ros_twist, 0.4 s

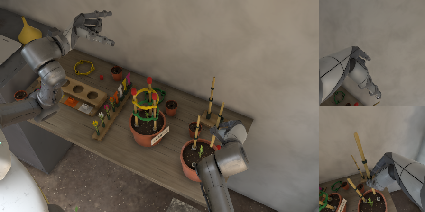R 697 -235 1062, 14 69 -71, 98 -19 1, 6, tips 16 35 134, 17 66 135, 7 48 70, -11 45 62. L 597 159 1331, 78 -60 -18, -62 -78 -5, 73, tips 9 10 133, 17 -112 134, 7 -47 80, -11 -44 71. Base. Camera 92 -529 2041, 44 41 -80, 69 -73 0

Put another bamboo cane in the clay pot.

right_twist: {linear: {x: 0.004, y: -0.011, z: -0.066}, angular: {x: -0.04, y: 0.07, z: 0.01}}
right_gripper: {position: 0.000}
right_thumb: {thumb_x: 0.000, thumb_y: 0.000, thumb_z: 0.000}
right_index: {index_x: 0.000, index_y: 0.000, index_z: 0.000}
right_middle: {middle_x: 0.000, middle_y: 0.000, middle_z: 0.000}
right_ring: {ring_x: 0.000, ring_y: 0.000, ring_z: 0.000}
left_twist: {linear: {x: 0.000, y: 0.000, z: 0.000}, angular: {x: 0.00, y: 0.00, z: 0.00}}
left_gripper: {position: 0.074}
left_thumb: {thumb_x: 0.000, thumb_y: 0.000, thumb_z: 0.000}
left_index: {index_x: 0.000, index_y: 0.000, index_z: 0.000}
left_middle: {middle_x: 0.000, middle_y: 0.000, middle_z: 0.000}
left_ring: {ring_x: 0.000, ring_y: 0.000, ring_z: 0.000}
cmd_vel: {linear: {x: 0.000, y: 0.000}, angular: {z: 0.000}}
